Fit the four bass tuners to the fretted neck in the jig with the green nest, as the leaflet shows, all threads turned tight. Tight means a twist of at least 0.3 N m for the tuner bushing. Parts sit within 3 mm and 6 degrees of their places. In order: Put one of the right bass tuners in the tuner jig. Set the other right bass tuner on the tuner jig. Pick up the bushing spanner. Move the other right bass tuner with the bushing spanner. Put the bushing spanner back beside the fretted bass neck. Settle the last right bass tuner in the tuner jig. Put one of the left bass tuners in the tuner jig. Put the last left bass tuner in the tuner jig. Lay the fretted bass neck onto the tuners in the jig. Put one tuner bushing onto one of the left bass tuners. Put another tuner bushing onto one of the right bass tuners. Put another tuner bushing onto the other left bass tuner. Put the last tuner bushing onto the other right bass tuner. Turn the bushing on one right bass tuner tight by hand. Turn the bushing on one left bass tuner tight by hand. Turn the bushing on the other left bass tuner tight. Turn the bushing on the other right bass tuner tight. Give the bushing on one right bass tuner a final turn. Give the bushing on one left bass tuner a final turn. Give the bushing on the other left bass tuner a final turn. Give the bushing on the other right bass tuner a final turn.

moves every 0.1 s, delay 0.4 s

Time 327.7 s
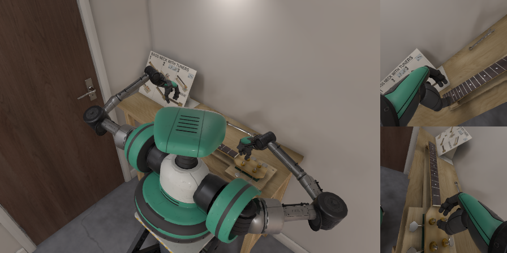C541 R566733461500600500470500595017t515531624i524563625m506563625r490540566l479539560e612692362 L476705539500600500432500427033t515477624i523429625m506429625r490460566l479461560e398686472

R500506501500442500500e491507540
R499505502500442500500e487504547
R499505501500442500500e483503550
R499505500500442500500e479499550
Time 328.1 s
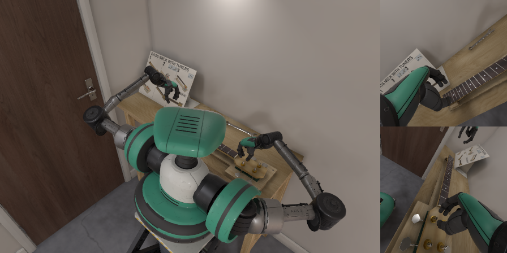C541 R566735459500600500425500566017t515531624i524563625m506563625r490540566l479539560e610696367 L476705539500600500432500427033t515477624i523429625m506429625r490460566l479461560e398686472

R500506500500442499500e476496549
R499506500500442499500e476486546
R498505501500442499500e476471542
R498505501500442499500e476460537
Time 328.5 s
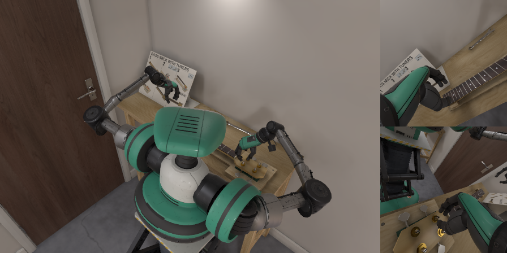C541 R566737459500600501400500493017t515531624i524563625m506563625r490540566l479539560e604697386 L476705539500600500432500427033t515477624i523429625m506429625r490460566l479461560e398685472

R499508500500442499500e475463532
R500513499500444499500e478475524
R500512500500461499500e485488514
R500510500500482499500
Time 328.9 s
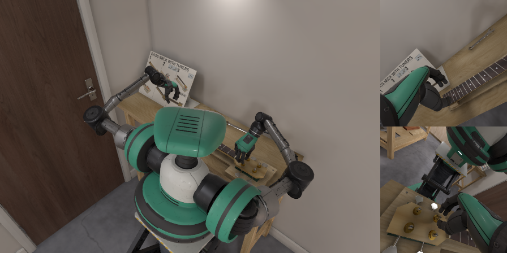C541 R566740460499600501444500417017t515531624i524563625m506563625r490540566l479539560e595687402 L476705539500600500432500427033t515477624i523429625m506429625r490460566l479461560e398686472

R500506499
hold
R500500500
hold
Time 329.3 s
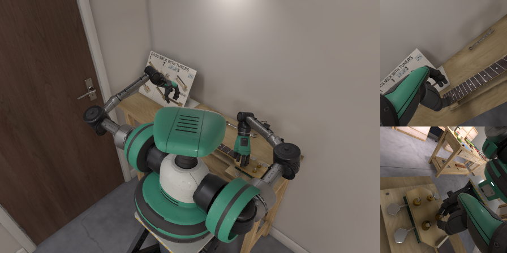C541 R566744460499600500495500400017t515531624i524563625m506563625r490540566l479539560e589681408 L476705539500600500432500427033t515477624i523429625m506429625r490460566l479461560e398685472

hold
Rt500505500i500496500m500495500
hold
R500501500t500506500i500495500m500494500
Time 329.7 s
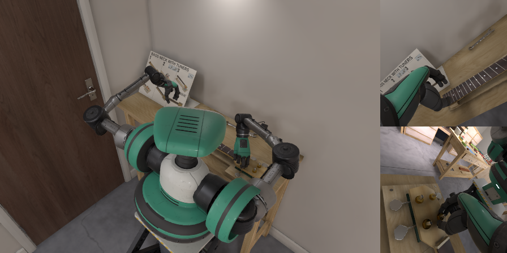C541 R566745460500600500496500400017t515531624i524563625m506563625r490540566l479539560e589681408 L476705539500600500432500427033t515477624i523429625m506429625r490460566l479461560e398685472

Rt500503499i499499499m500499499
Rt501509497i499497498m500497498r500500498l500500498
Rt501514495i498494498m500496497r500500497l501500497
R501501500499508500500t502515495i499493498m500495498
R501501499499530500500i499492498m500495498r500500497l501501497
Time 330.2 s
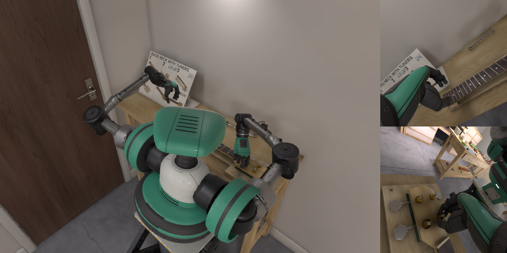C541 R566745460500600500496500400012t515533625i524561626m506559626r490540566l479539560e588681409 L476705539500600500432500427033t515477624i523429625m506429625r490460566l479461560e398685472

R501501499500551500500r500500497e517506484
R502501499500561501500l500500498
R502500499500562501500r500500497l500500498
R502500498500563501500e531503458
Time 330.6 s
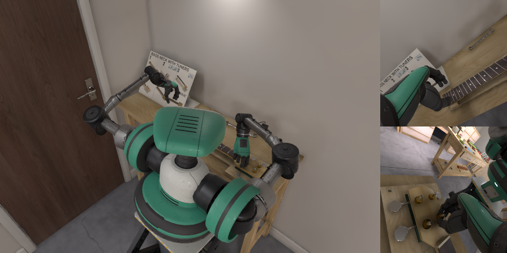C541 R566745460500600500471500404010t514535624i524560625m506558625r490540562l479540556e589683408 L476705539500600500432500427033t515477624i523429625m506429625r490460566l479461560e398685472

R502500498500563501500r500501497l500501498
R501500498500563501500e528495447
R501500498500562501500
R501500497500562501500t504514496r499501498l500501498e518486448
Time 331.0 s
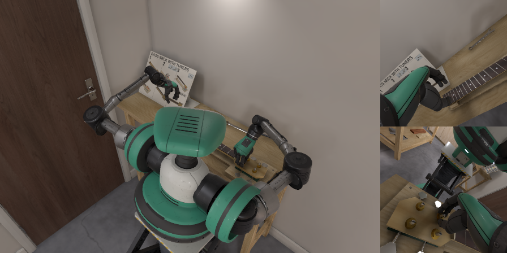C541 R566745460500600500414500449009t513535624i524560625m506558625r490540560l479540554e600685395 L476705539500600500432500427033t515477624i523429625m506429625r490460566l479461560e398686472

R500499498500559501500
R499499498500551501500
R498499498500544502500t505513496r500502499e500467479
R498499498501540501500
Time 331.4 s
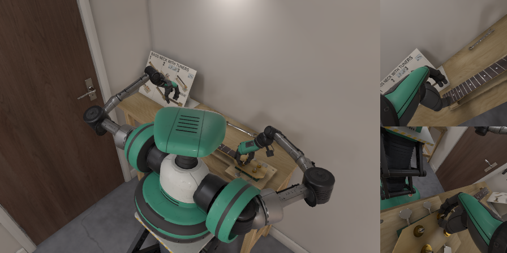C541 R566746460501600500405501532009t513535624i524560625m506559625r490541558l479541552e609681375 L476705539500600500432500427033t515477624i523429625m506429625r490460566l479461560e398686472

R497499498500536501500
R497499498500533501500e495480499
R497500498499532501500e501502498
R497500498499534500500e506521498 Le499500500
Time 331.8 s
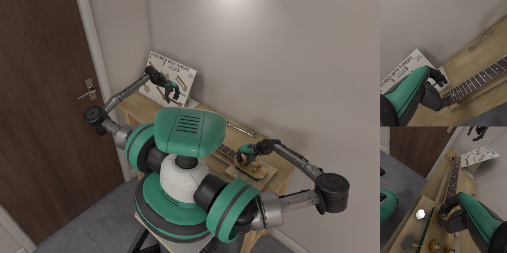C541 R567746459500600500444500583009t514535624i524560625m506559625r490543556l478541551e610669366 L476705539500600500432500427033t515477624i523429625m506429625r490460566l479461560e398686472

R497500499499542500500
R497500499500549500500
R496500500500555500500
R497500500500559500500e487506548
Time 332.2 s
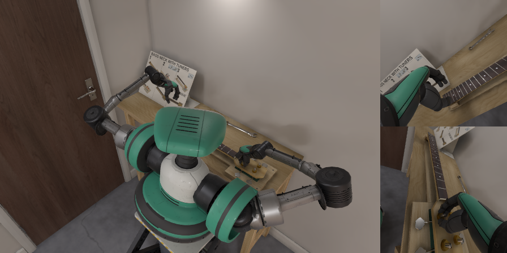C541 R567746459500600499487501599009t513535624i524560625m506559625r490543556l478541551e610668365 L476705539500600500432500427033t515477624i523429625m506429625r490460566l479461560e398686472

R497501500499562501500e481504555
R498501501499562500500t506513495i498491497
R498501501499562500500e474512552
R498501501499562500500e471504547
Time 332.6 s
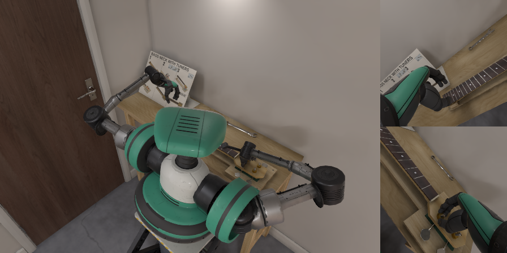C541 R566746459500600500556500583009t514535624i524561625m506559625r490543556l478541551e608672377 L476705539500600500432500427033t515477624i523429625m506429625r490460566l479461560e398686472

R499501501499562500500e468494542
R499501501498561500500e471495534
R499501501499549500500e478497523
R499501500499535501500e485496514
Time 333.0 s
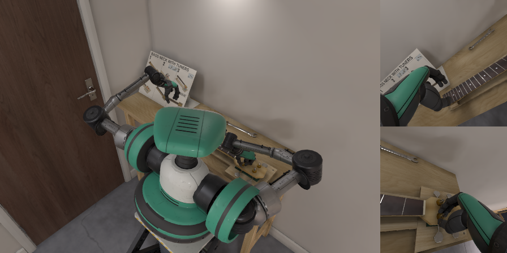C541 R566746459499600501600501501009t515535624i524560625m506559625r490543556l478541551e598674397 L476705539500600500432500427033t515477624i523429625m506429625r490460566l479461560e398685472

R500501500500526501500e488490509
R499502500499524501500e482480511
R499502500499523501500e469460512 Le500502500
R500501501500518501500e471464510
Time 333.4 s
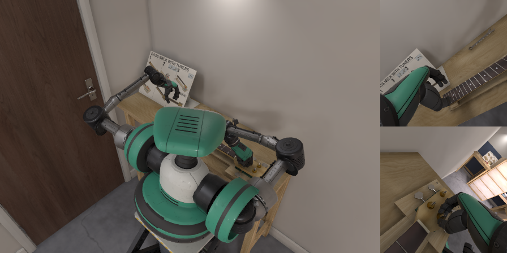C541 R566745459500600500585500447009t515535624i524560625m506559625r490543556l478541551e589672407 L476705539500600500432500427033t515477624i523429625m506429625r490460566l479461560e398685472

hold
R500501500500503500500
hold
hold
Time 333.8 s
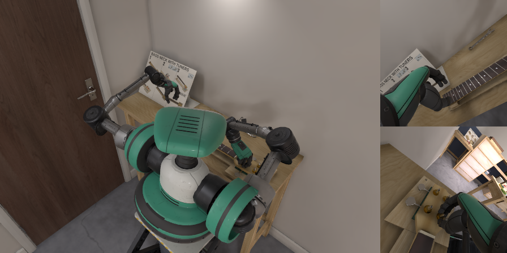C541 R566745460500600500565500424009t515535624i525560625m506558625r490543556l478541551e579660411 L476705539500600500432500427033t515477624i523429625m506429625r490460566l479461560e398686472

R500500500t504510497i498495498m500497499
R500497500500496501500t501503500i499498500m500499500
R500492500501476501500t500499500i500501500m500501500
R500487499501454500500t500498500m500502500
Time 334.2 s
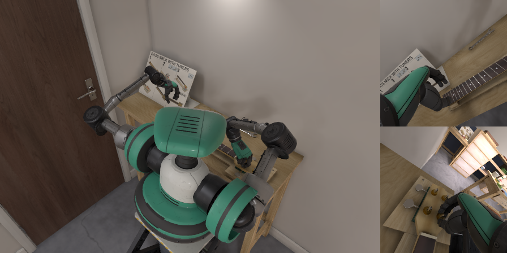C541 R566745460500600500563500422009t515535624i524560625m506558625r490543556l478541551e578659411 L476705539500600500432500427033t515477624i523429625m506429625r490460566l479461560e398686472

R499488498501442500500i500501499m500502499e518484477
R499494498500439500500t500497500m500503500r500499501l500499501e532501472
R500499499501439500500r500499502l501498503e541516467
R501500499502439500500m500502500r500498506l501498505
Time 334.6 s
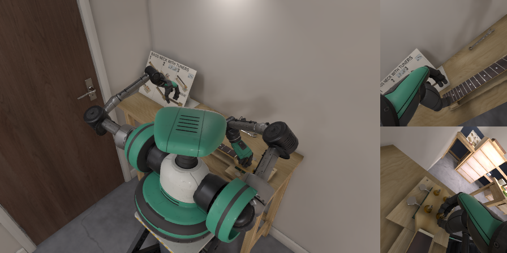C541 R566743460499600500584501445011t515534624i524561625m506559625r490543556l478541551e580655408 L476705539500600500432500427033t515477624i523429625m506429625r490460566l479461560e398686472

R501500499502439500500m500501500r500499504
R500499499501439499500r500497504e527494451
R500500498501439499500r500498503l500500502
R500499499501440500500r500499503e521501449
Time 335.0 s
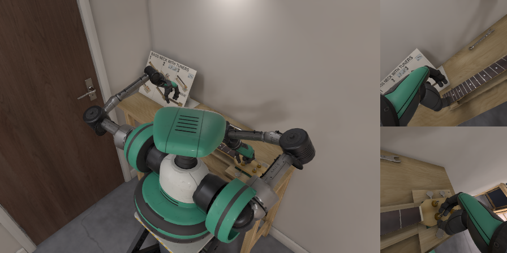C541 R566742459499600499596501527016t515531624i524563625m506562625r490542558l479539554e594657395 L476705539500600500432500427033t515477624i523429625m506429625r490460566l479461560e398686472

R501500499501445501500r500500502l500500502
R502500500501451501500r500500502l500500502e508499469
R502500500501457501500r500500502
R502499501501463501500l500500502
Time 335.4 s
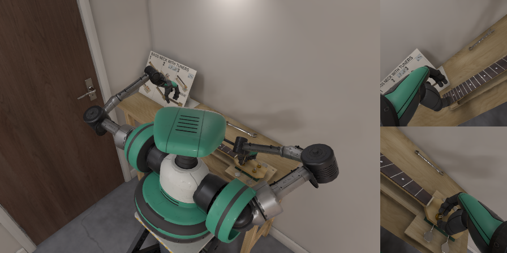C541 R565742459500600499534501594016t515531624i524563625m506563625r490539564l479539557e603657376 L476705539500600500432500427033t515477624i523429625m506429625r490460566l479461560e398686472

R502499502502468501500r500501501e505508492
R503499502502470500500e512529491
R503500501501469500500e516548491 Le499501500
R503501500500464500500e514559498
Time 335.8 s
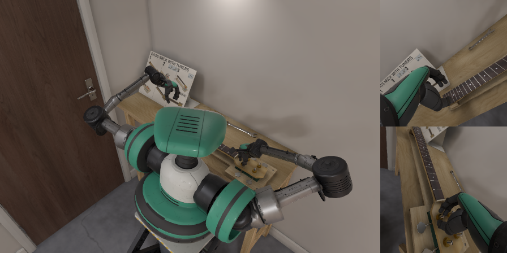C541 R566742459500600499477501597017t515531624i524563625m506563625r490539566l478539559e605656367 L476705539500600500432500427033t515477624i523429625m506429625r490460566l479461560e398686472

R503500500500459500500e508558507
R502501500500453500500
R501501501500446499500
R499500502501441499500
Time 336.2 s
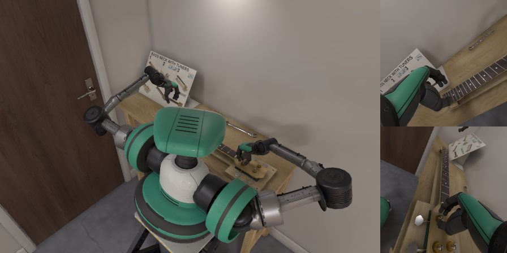C541 R566742459500600500435500576017t515531624i524563625m506563625r490540566l478539560e611671365 L476705539500600500432500427033t515477624i523429625m506429625r490460566l479461560e398686472

R499500502500438500500
R499501501500438500500e477505555
R499501501500438499500e473495554
R499500501501438498500e471490549
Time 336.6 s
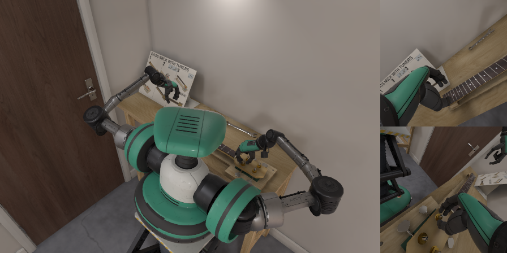C541 R566742459500600500401500512017t515531624i524563625m506563625r490540566l478539560e609685376 L476705539500600500432500427033t515477624i523429625m506429625r490460566l479461560e398686472

R499499501501438498500
R499501501500438498500e471492535
R499506501500438497500
R500509501500449497500e479486521
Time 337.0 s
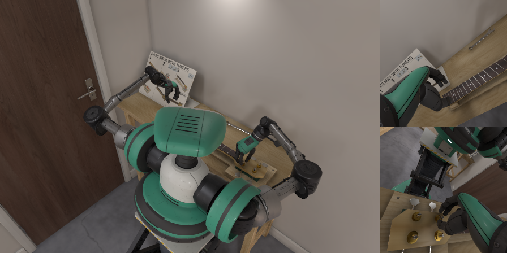C541 R566742459498600501419499441017t515531624i524563625m506563625r490540566l478539560e599686396 L476705539500600500432500427033t515477624i523429625m506429625r490460566l479461560e398686472

R500510500500471497500e488488511
R502506501501490498500e495492505
R501504500e499498501
hold
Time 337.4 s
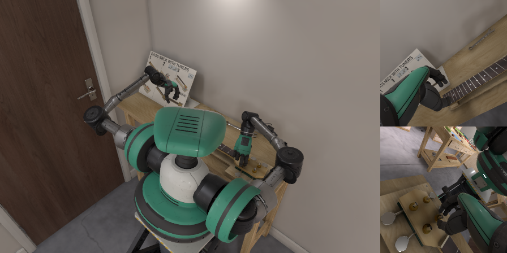C541 R565744459498600500487499401017t515531624i524563625m506563625r490540566l478539560e590683408 L476705539500600500432500427033t515477624i523429625m506429625r490460566l479461560e398686472

R501501500500500499500t500499501i499500501
Ri499501501
Ri499500501m500499501
Ri500495500m500496500
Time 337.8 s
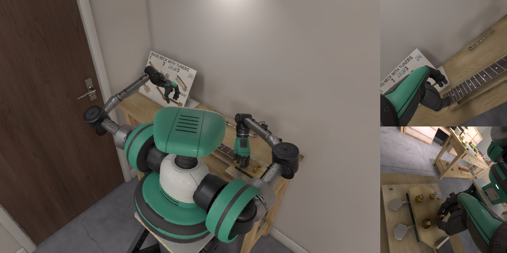C541 R566745460499600500496500400017t515531624i524563625m506563625r490540566l478539560e589681408 L476705539500600500432500427033t515477624i523429625m506429625r490460566l479461560e398686472

hold
Ri500494500m500495500
Ri500499499m500495500
hold
Ri500500499m500495500
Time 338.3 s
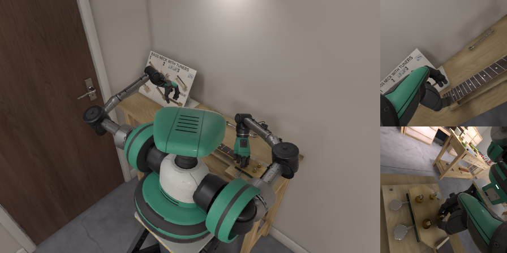C541 R566745459499600500496500400014t514530625i524560626m506560625r490540566l478539560e588681409 L476705539500600500432500427033t515477624i523429625m506429625r490460566l479461560e398686472

Rt501505499i499496499m500499499
Rt501511497i499493499m500497498r500500498l501500498
Rt501516495i499491497m499495496r500500497
R501501501500503499500t501516495m499493496l501500497
R501501501500522499500r500500497l501500497
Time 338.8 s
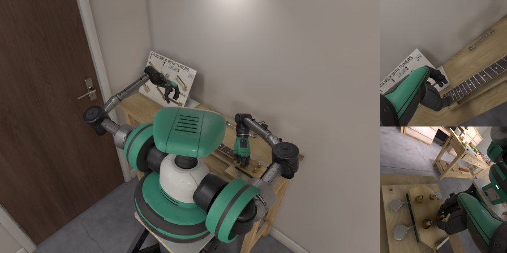C541 R566745459499600500496500400012t515530625i524559625m506556626r490540566l478539560e588681409 L476705539500600500432500427033t515477624i523429625m506429625r490460566l479461560e398686472

R502501500500544500500i498491498r500500497e514507487
R502501499500558500500t503514496r500500497l501500498
R502501499500562500500r500500497l500500498e527504470
R502501499500563500500
R503501499500563500500t507514496i498494498r500500497l500500498e531500453
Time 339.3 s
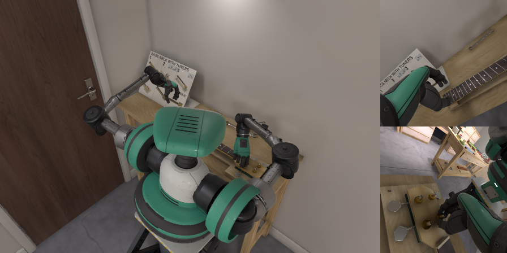C541 R566745460500600500478500403009t513533624i525558625m506556625r490540562l479539556e591683407 L476705539500600500432500427033t515477624i523429625m506429625r490460566l479461560e398686472

R503501499500562501500
R502501499500562501500t508514496m500493497r499501498l500501498e525493447
R502500498500562500500
R502500497500562500500e514482452
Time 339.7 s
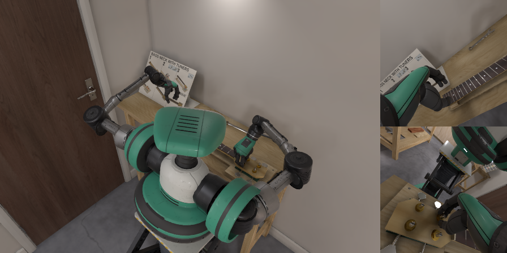C541 R566746460500600500412500452008t511533624i524557625m506556625r491540559l479539554e602684393 L476705539500600500432500427033t515477624i523429625m506429625r490460566l479461560e398686472

R501500497501555501500i498492497r500501499l500501499
R499500497501546501500e502470474
R498500497500541501500e496459488
R498500497500537501500i498490496r500502499l500501499
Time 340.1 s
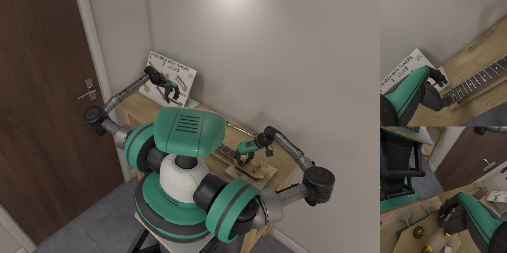C541 R566746460500600499406501534009t513533624i524558626m506557625r490540557l479540552e610680373 L476705539500600500432500427033t515477624i523429625m506429625r490460566l479461560e398686472

R498500497500532500500e492467499
R497500497499529500500e497488499
R497501497499529500500e503510498
R497501497499536500500e508529498 Le499499500
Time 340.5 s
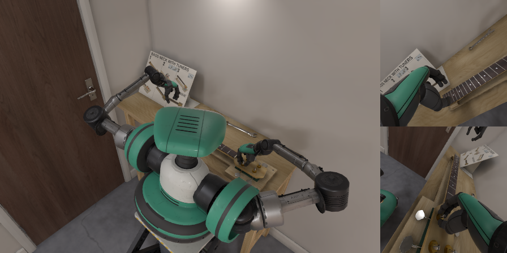C541 R566746459499600500451500587009t513534624i524559626m506557626r490541556l478541551e609666367 L476705539500600500432500427033t515477624i523429625m506429625r490460566l479461560e398685472

R497501497499546500500e507536507
R497501497499555501500
R496501498500559501500
R496501499500561500500e485505552
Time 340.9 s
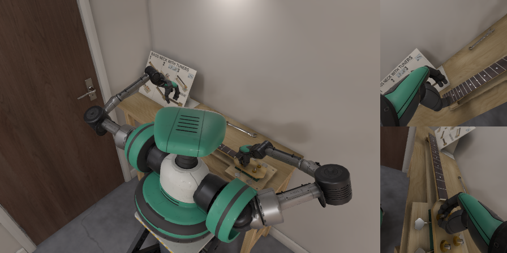C541 R567746459500600499492501600009t513534624i524558626m506557625r490543556l478542551e610668366 L476705539500600500432500427033t515477624i523429625m506429625r490460566l479461560e398686472

R496501500499562500500t506512497e478501558
R496501500498562500500e473503558
R496502500498562500500e471506552
R497502500498562500500e468494546
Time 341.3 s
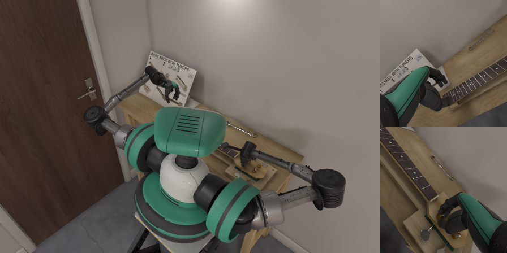C541 R567746459499600500556500583009t514534624i525559626m506557625r490543556l478542551e608675379 L476705539500600500432500427033t515477624i523429625m506429625r490460566l479461560e398685472

R498502501499562500500e469492538
R498502501499554500500e474494529
R498502501499538500500t507513496m500492496e482495518
R498502501499525500500e487492511
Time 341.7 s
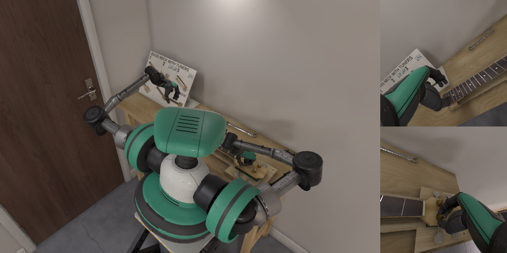C541 R566745459499600500599501511009t514534624i525558625m506557625r490543556l478542551e597675399 L476705539500600500432500427033t515477624i523429625m506429625r490460566l479461560e398686472

R499502501500519500500e489490508
R499502501500518500500e491492506 L500500500
R497503501499517501500e482478509
R498502501500518501500e470461511 Le500498499
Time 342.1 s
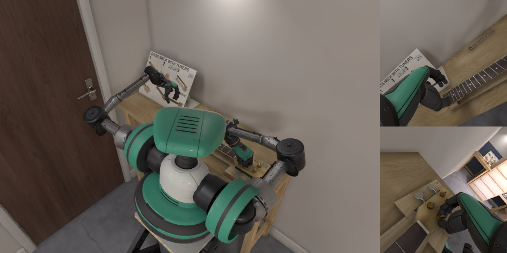C541 R566745459500600500586500449009t514533624i525558625m506557626r490543556l478542551e589672407 L476705539500600500432500427033t515477624i523429625m506429625r490460566l479461560e398686472

R499502501501515500500e473467509
hold
hold
hold
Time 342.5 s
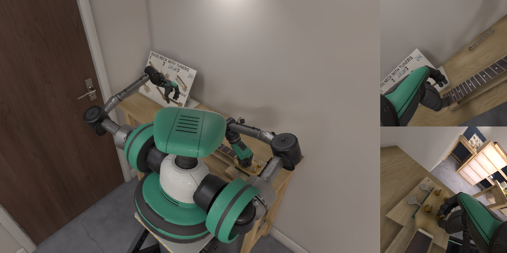C541 R566745459500600499571500429009t514534624i525558625m506557626r490543556l478542551e582663410 L476705539500600500432500427033t515477624i523429625m506429625r490460566l479461560e398685472

hold
R499501501t506510497i498493498m500494497
R499498501500497500500t502503499i499498499m500498499
R499493501500477500500t500499500i500501500m500501500
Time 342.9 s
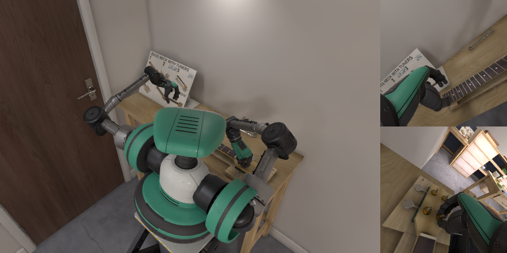C541 R566745459500600500563500423009t514533624i525558625m506557626r490543556l478542551e579659411 L476705539500600500432500427033t515477624i523429625m506429625r490460566l479461560e398686472

R500488501501454500500t500498500i500501500m500501500
R500488499501441500500t499498500i500500499m500502499e520485476
R499494498501438500500t499497500i500501500m500503500e532499471
R500499498501438500500i500503500m500505500r500499502l500499501e541514466
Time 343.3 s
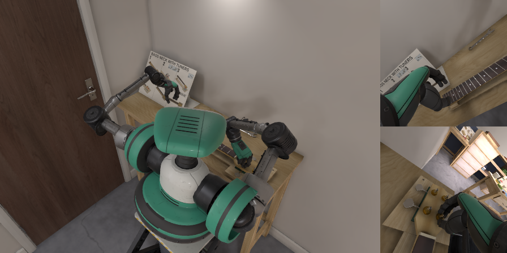C541 R566745459500600499571500430011t515533624i525561626m506557626r490543556l478542551e579658410 L476705539500600500432500427033t515477624i523429625m506429625r490460566l479461560e398686472

R501500499501439499500t500499500i499503500r500498506l501498505
R501500499502439499500r500499505l500498504
R500499499502439500500t501500500r500499503l501498504e527496451
R500499498501439500500r500500502l500499504
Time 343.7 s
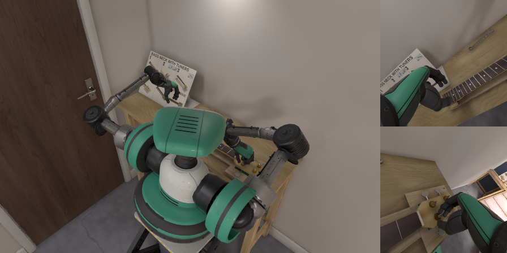C541 R565742459499600499599501517016t514530624i525562625m506562626r490542557l478541551e590656399 L476705539500600500432500427033t515477624i523429625m506429625r490460566l479461560e398686472

R500499499501439500500r500500502e521501449
R501500499501445500500r500500502l500501503
R502500500501451501500r500500502l501500502
R502500500501457501500r500500502e502495481
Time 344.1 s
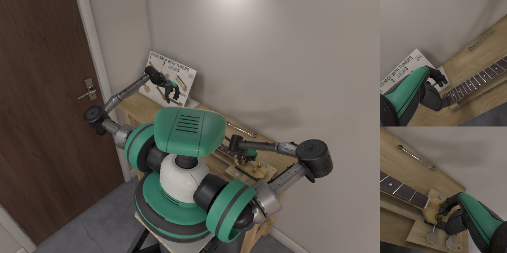C541 R566742459500600499561501579018t515530624i524563625m507563626r490541561l478539556e602656381 L476705539500600500432500427033t515477624i523429625m506429625r490460566l479461560e398686472

R502499501501463501500r500500502
R502498501502468500500r500500502e504506492
R502498502502470500500e513531491
R503500500501469500500r500499501
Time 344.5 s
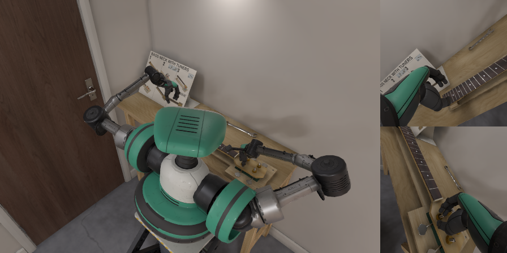C541 R566742459500600499488501599018t515530624i524563625m507563626r490541564l479539559e605656368 L476705539500600500432500427033t515477624i523429625m506429625r490460566l479461560e398686472

R503501500500465500500
R502501500500461500500
R501501501500456500500
R500501501500449500500e497526530
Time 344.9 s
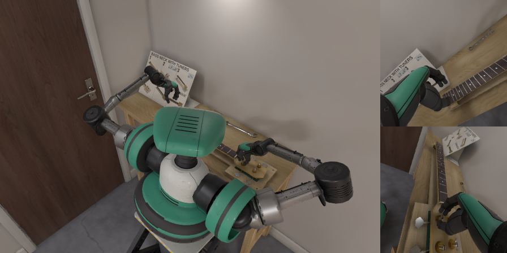C541 R566742459500600500453500588018t515530624i524563625m507563626r490541566l479539560e609664365 L476705539500600500432500427033t515477624i523429625m506429625r490460566l479461560e398686472

R500500501500442500500
R500500501500439500500e484513551
R500501501501438499500
R499501501501438499500e474504553
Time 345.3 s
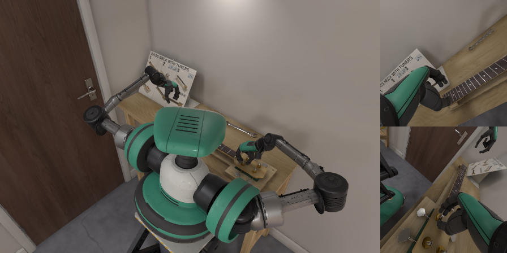C541 R566742459500600500411500546018t515530624i524563625m507563626r490540566l479539560e610677372 L476705539500600500432500427033t515477624i523429625m506429625r490460566l479461560e398686472

R499501501500438499500
R499500501500438498500e469497545
R499501501500438498500
R499505500501438497500e473493530
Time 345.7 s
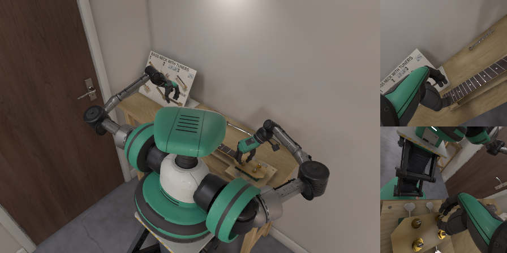C541 R566742459498600501412499453018t515530624i524563625m507563626r490540566l479539560e603682391 L476705539500600500432500427033t515477624i523429625m506429625r490460566l479461560e398686472

R500509500500445497500e479494521
R501509500500466497500
R501509500500487498500
hold
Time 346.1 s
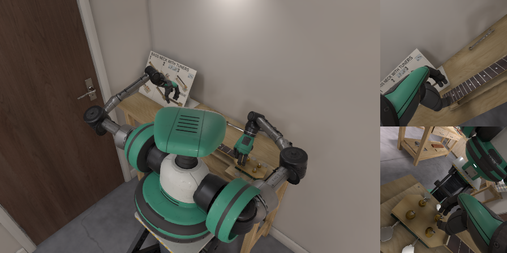C541 R566743460498600500467499406018t515530624i524563625m507563626r490540566l479539560e591682406 L476705539500600500432500427033t515477624i523429625m506429625r490460566l479461560e398686472

hold
hold
Rt500501500m500498499
Rt500505500i500496500m500494500
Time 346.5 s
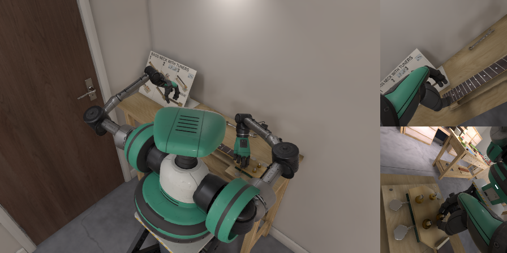C541 R566745460499600500496500400018t515530624i524563625m506563626r490540566l479539560e589681409 L476705539500600500432500427033t515477624i523429625m506429625r490460566l479461560e398686472

hold
Rt500505500i500496500m500495500
Rt500500499m500499499
Rt500507498i499498499m500497498
R501502500t501512496i499496498m499495497r500500497l500500498
